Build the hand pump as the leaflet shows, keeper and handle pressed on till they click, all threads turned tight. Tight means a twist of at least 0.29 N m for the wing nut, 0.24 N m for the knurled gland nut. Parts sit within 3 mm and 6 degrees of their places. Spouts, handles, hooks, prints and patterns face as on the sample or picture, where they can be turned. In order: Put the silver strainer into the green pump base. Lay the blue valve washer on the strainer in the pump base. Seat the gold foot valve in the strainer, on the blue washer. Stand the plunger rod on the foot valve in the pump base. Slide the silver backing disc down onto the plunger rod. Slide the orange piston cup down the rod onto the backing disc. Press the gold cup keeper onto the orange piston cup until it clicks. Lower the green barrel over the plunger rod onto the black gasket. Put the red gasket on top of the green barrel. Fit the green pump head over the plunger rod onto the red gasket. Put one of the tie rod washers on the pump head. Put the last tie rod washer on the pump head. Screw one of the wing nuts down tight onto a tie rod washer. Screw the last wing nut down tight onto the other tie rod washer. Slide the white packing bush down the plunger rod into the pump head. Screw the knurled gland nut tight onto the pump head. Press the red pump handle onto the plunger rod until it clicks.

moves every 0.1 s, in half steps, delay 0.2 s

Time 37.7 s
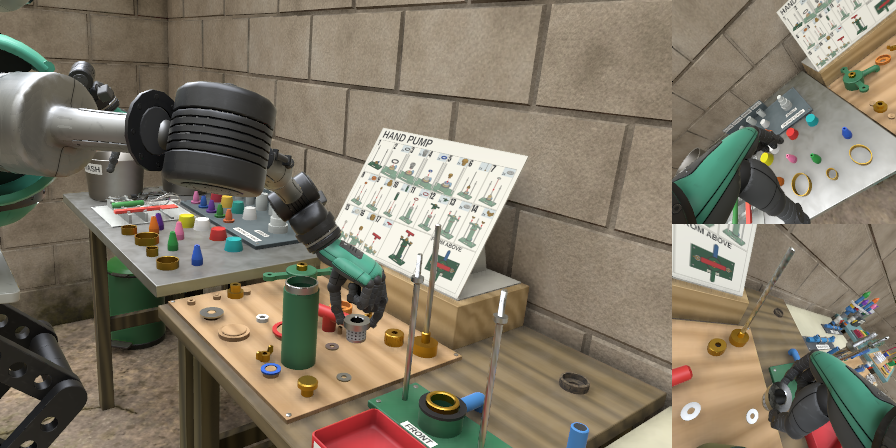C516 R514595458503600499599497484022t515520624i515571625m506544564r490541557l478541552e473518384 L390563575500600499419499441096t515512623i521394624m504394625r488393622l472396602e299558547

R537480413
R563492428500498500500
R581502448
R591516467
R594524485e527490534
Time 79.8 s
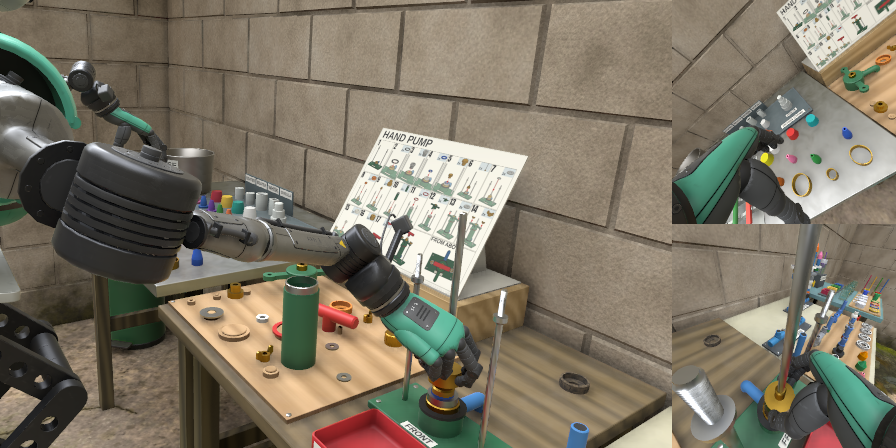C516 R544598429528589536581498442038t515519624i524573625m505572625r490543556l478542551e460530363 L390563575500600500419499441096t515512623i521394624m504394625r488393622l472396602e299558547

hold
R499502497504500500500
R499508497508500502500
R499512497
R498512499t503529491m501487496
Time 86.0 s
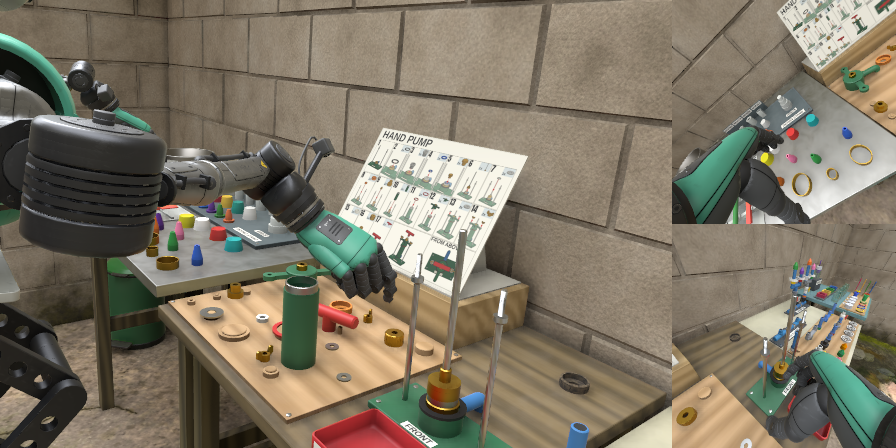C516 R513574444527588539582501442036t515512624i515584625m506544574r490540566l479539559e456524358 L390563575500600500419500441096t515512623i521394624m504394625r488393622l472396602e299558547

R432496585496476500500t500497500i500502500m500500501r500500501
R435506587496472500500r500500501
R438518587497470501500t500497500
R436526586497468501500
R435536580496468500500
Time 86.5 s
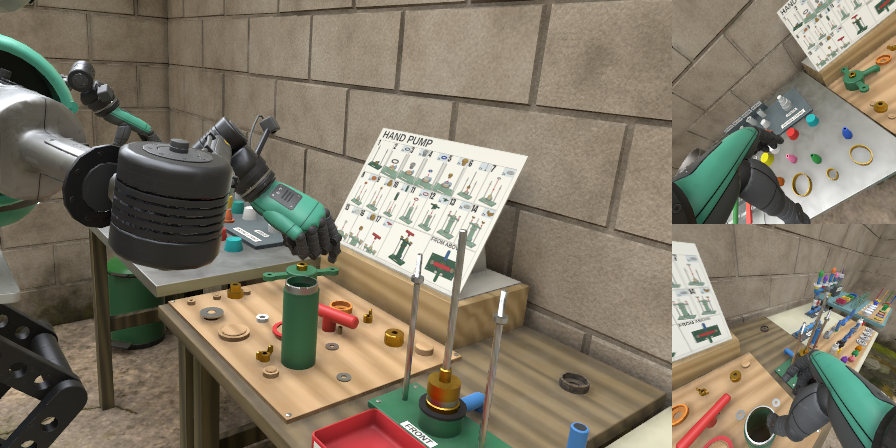C516 R494571467520589541591499458032t515514624i515579625m506544574r490540566l478539560e467531373 L390563575500600500419500441096t515512623i521394624m504394625r488393622l472396602e299558547

R433544572496468500500e514532559
R431550567497470498500e510532554
R430554561497470498500e505532556
R430562557497474501500e500536556
R430564552497478501500e497540556
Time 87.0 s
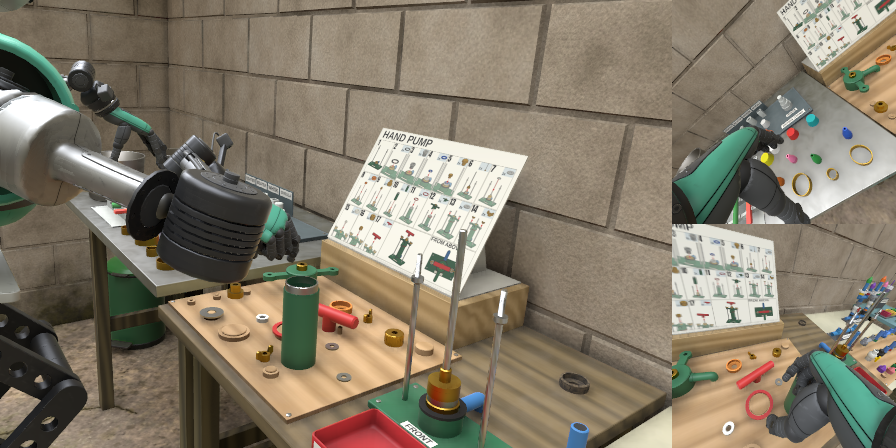C516 R476581488509591541599497486033t515513624i515580625m506544575r490540566l478539560e472540391 L390563575500600500419500441096t515512623i521394624m504394625r488393622l472396602e299558547

R430566549498484499500e492546562
R430568549500490500500e483550569
R433566547e478548566
R442564540e475544559
R459556527e476534542
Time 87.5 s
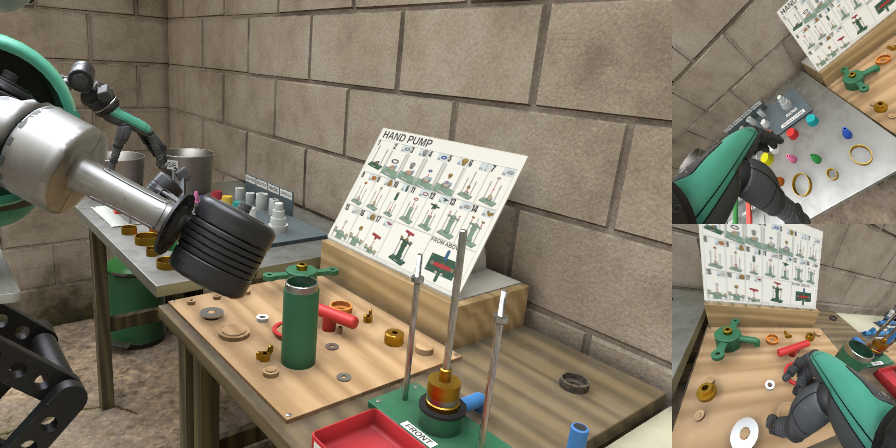C516 R456599503502592540600497504033t515513624i515580625m506544575r490540566l478539560e470552408 L390563575500600500419500441096t515512623i521394624m504394625r488393622l472396602e299558547

R479544513e484522519
R494530503
hold
hold
hold
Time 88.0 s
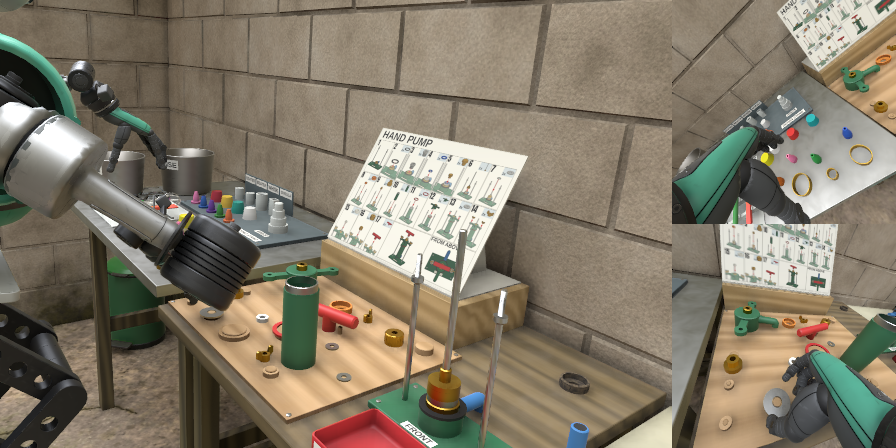C516 R447613509501592540600497504033t515513624i515580625m506544575r490540566l478539560e465560417 L390563575500600500419500441096t515512623i521394624m504394625r488393622l472396602e299558547

R500510500
R500522500
R501524498
R501520498
hold
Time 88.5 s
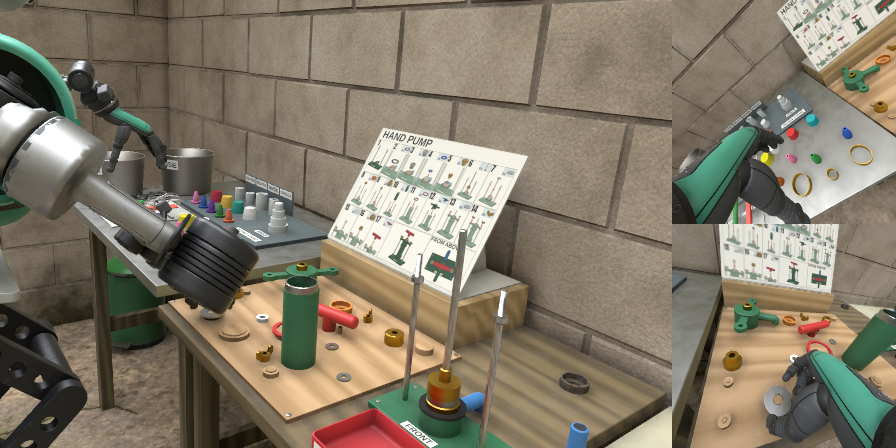C516 R447616509501592540600497504033t515513624i515580625m506544575r490540566l478539560e464561417 L390563575500600500419500441096t515512623i521394624m504394625r488393622l472396602e299558547

hold
hold
R500500500t500506500i500495500
hold
hold
Rt500504500i500496500
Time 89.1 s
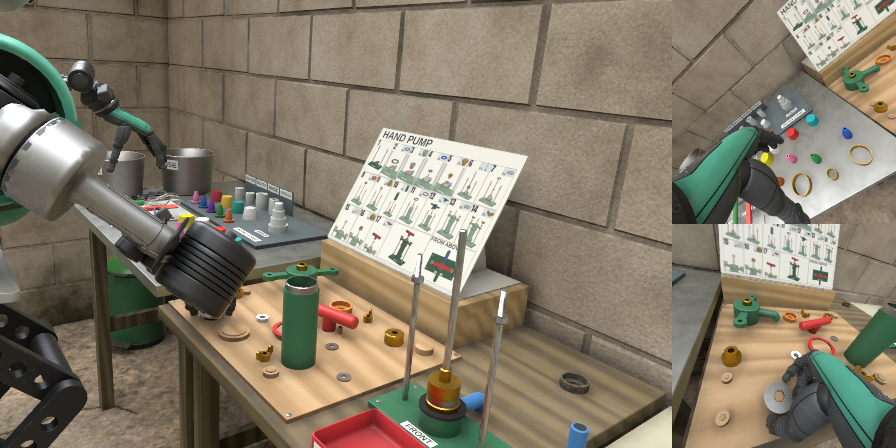C516 R447619509501592540600497504032t515514624i515579625m506544575r490540566l478539560e464562417 L390563575500600500419500441096t515512623i521394624m504394625r488393622l472396602e299558547

Rt500502500i500498500m500500499l501500499
Rt500503500i500497500m500500497r500500497l501501498
R500498500t500504500i500496500l501500497
R500496500m500500497r500500497
R500494500t500505499i500495499m500500497r500500497l500500498
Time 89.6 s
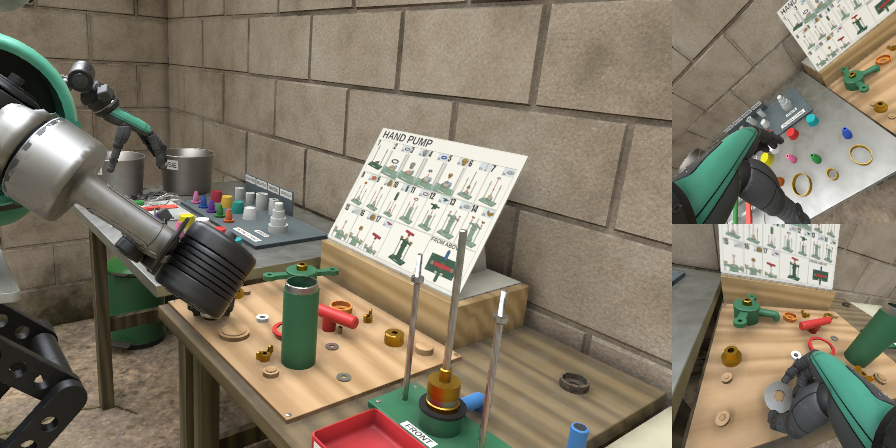C516 R447619509501592540600497504025t515519625i515575625m506544573r490540565l479539559e464562417 L390563575500600500419500441096t515512623i521394624m504394625r488393622l472396602e299558547

Rm500500497r500501498
Rt500505499l500501499
Rr500501499l500501499
hold
R500488500
R498468499e508486502
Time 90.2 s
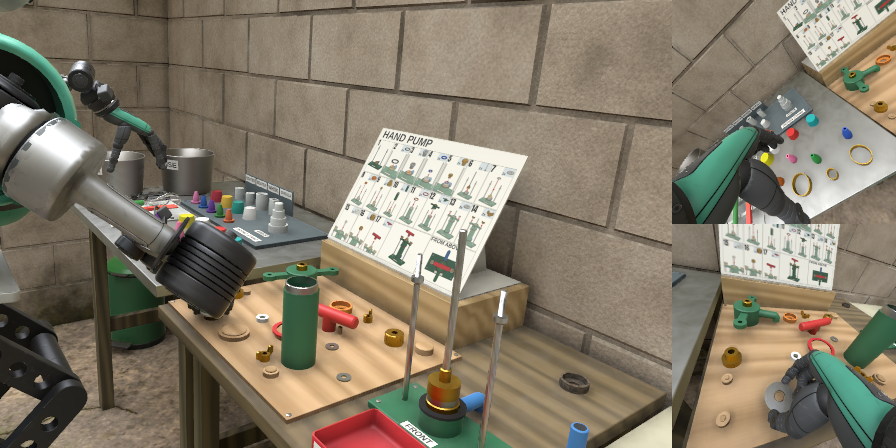C516 R447618509501592540600497504024t515519624i515574625m506544569r490541561l479540556e464562417 L390563575500600500419500441096t515512623i521394624m504394625r488393622l472396602e299558547

R512450491499502502500e517476491
R535436476499506502500e522468471
R552430463500508500500e525462452
R561428455500508500500e524456442
R566432450500510500500e520456438
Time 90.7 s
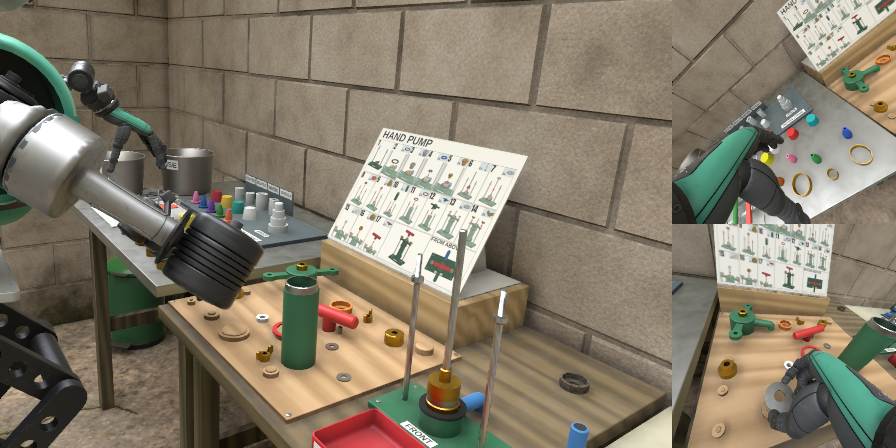C516 R450608507501592539600498502024t515519624i515574625m506544568r490541561l479540555e467557414 L390563575500600499419500441096t515512623i521394624m504394625r488393622l472396602e299558547

R568432451500510500500e516454437
R568432451500512500500e510454439
R567432449500512500500e505454440
R565432448498514499500e502454441
R565432448500514500500
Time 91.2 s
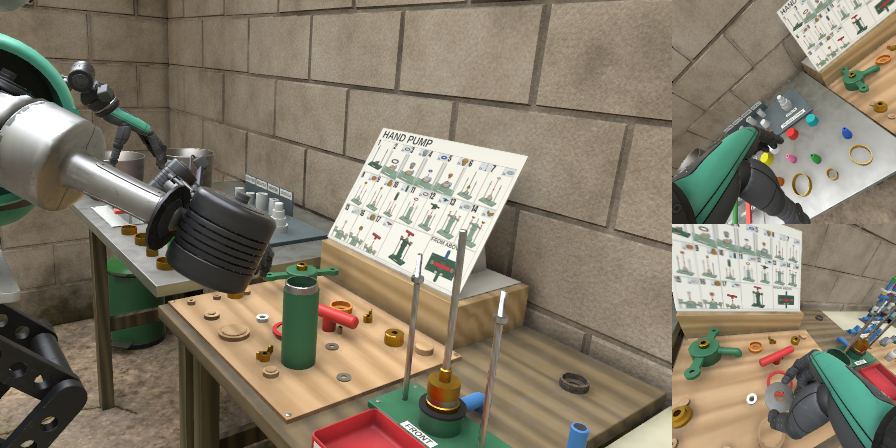C516 R468589494505592540600498493024t515519624i515574625m506544568r490541561l479540555e472545397 L390563575500600499419500441096t515512623i521394624m504394625r488393622l472396602e299558547

R565432448500514500500
R566434446500514500500
R564432445500516500500
R564432445498516499500
R563432444498514499500
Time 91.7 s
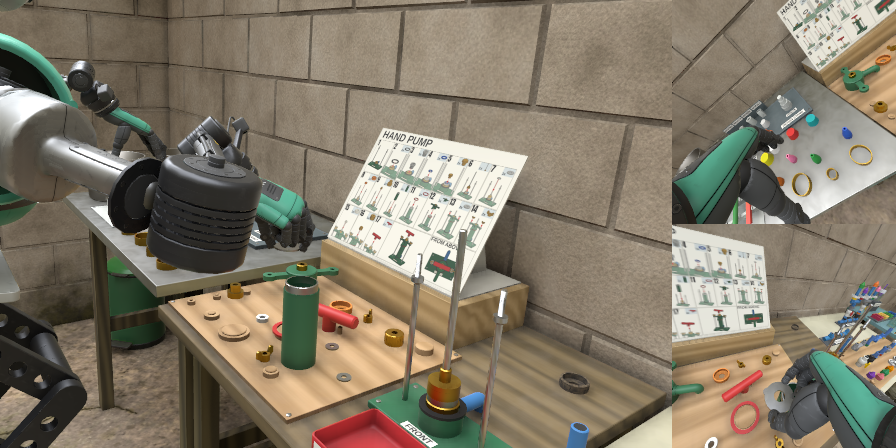C516 R486571479510592539598498480024t515519624i515574625m506544568r490541561l479540555e470533381 L390563575500600500419500441096t515512623i521394624m504394625r488393622l472396602e299558547

R562434441500514500500
R562436441500516500500
R565438440500516500500
R567442440500514500500
R571448437498512499500
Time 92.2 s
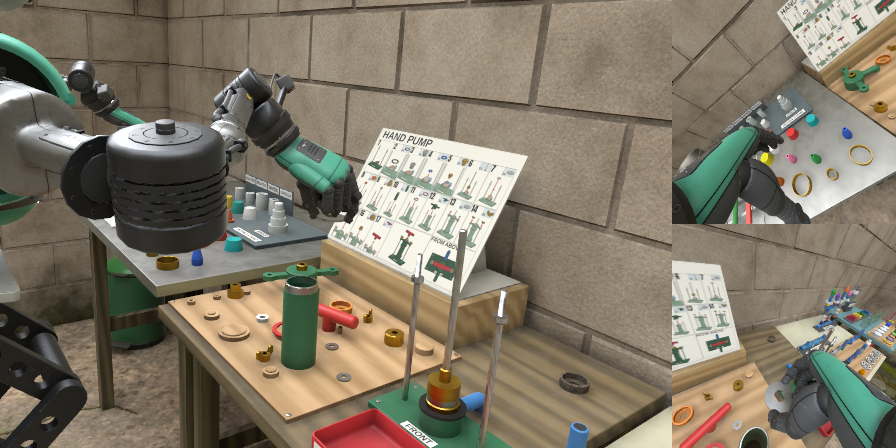C516 R504552463515592537594498466024t515519624i515574625m506544568r490541561l479540555e465525370 L390563575500600500419500441096t515512623i521394624m504394625r488393622l472396602e299558547

R574454436498512499500
R578464434500514500500
R580478433500512500500t499505499i501495500
R582490434500510500500
R578502437498510499500
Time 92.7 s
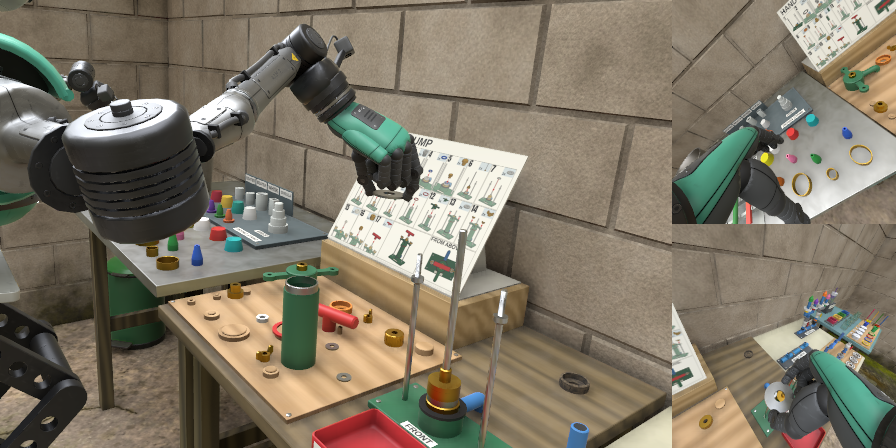C516 R523539446519592534589498455024t515519624i515574625m506544568r490541561l479540555e462521364 L390563575500600500419500441096t515512623i521394624m504394625r488393622l472396602e299558547

R573510443499508497500
R554518459501506498500
R526526478
R508526493
hold
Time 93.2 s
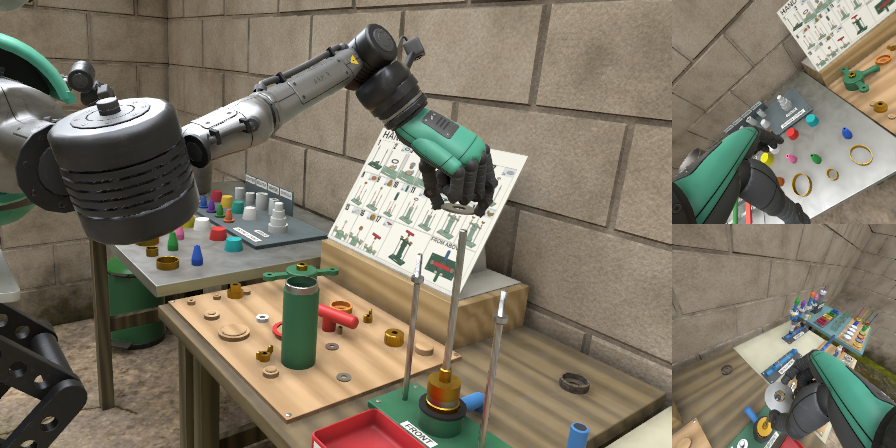C516 R543540430521592533585499448024t514520624i515574626m506544568r490541561l479540555e460521362 L390563575500600500419500441096t515512623i521394624m504394625r488393622l472396602e299558547

hold
hold
hold
R499504502499500497500
R499506502499500495500
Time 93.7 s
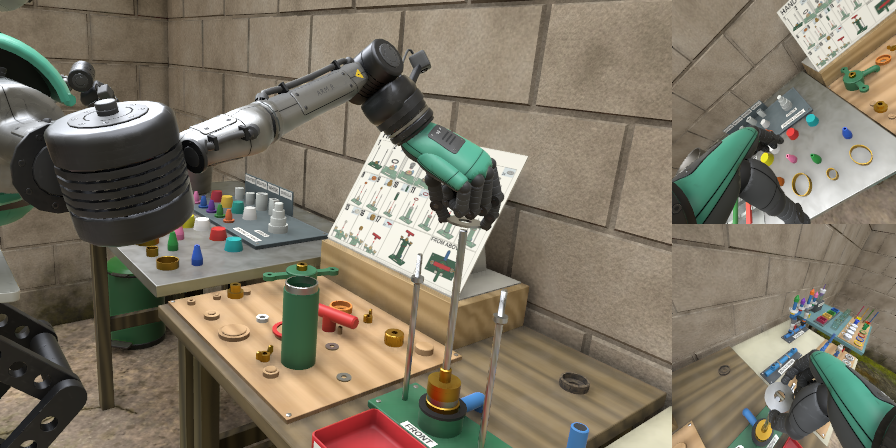C516 R544543429522592533585498448024t514520624i515574626m506544568r490541561l479540555e459521362 L390563575500600500419500441096t515512623i521394624m504394625r488393622l472396602e299558547

R497506501497500494500
R497506501t501505500
R499510502499500497500
R500514500
R500522500
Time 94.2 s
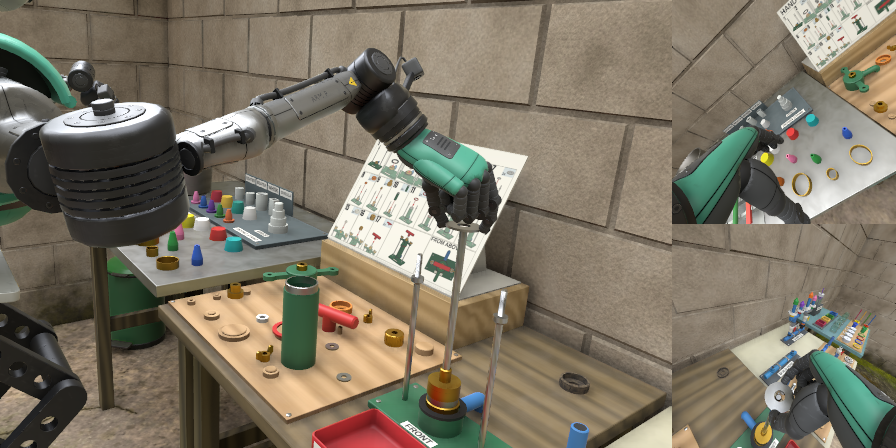C516 R544545429525592531585494448024t514519624i515574626m506544568r490541561l479540555e459521361 L390563575500600500419500441096t515512623i521394624m504394625r488393622l472396602e299558547

R500532500
R500550500
R500564500
R500574500
R498576499
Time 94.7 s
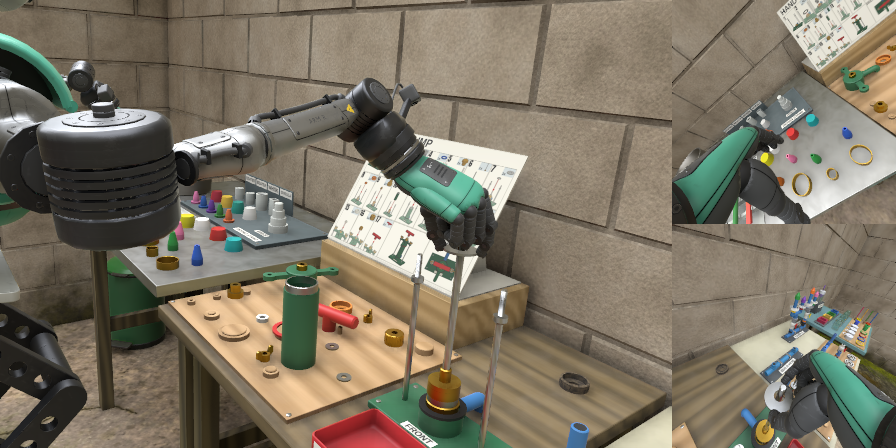C516 R544555429526591531585494448024t515520625i515574626m506544568r490541561l479540555e458522360 L390563575500600500419500441096t515512623i521394624m504394625r488393622l472396602e299558547

R498576499
R500576500
R500576500e506506506
R500576500
R500572500
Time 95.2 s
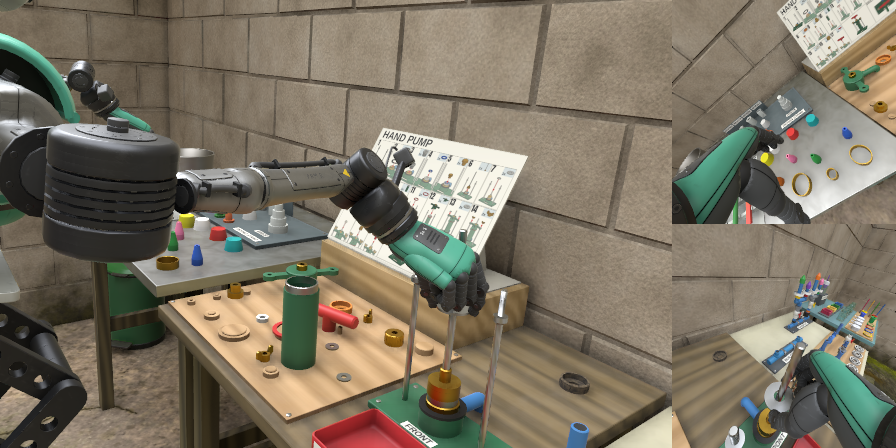C516 R544576429526591531585494448024t515520625i515574626m506544568r490541561l479540555e458525360 L390563575500600500419500441096t515512623i521394624m504394625r488393622l472396602e299558547

R498574499
R501560498
R500546500
R499534502
R498526499
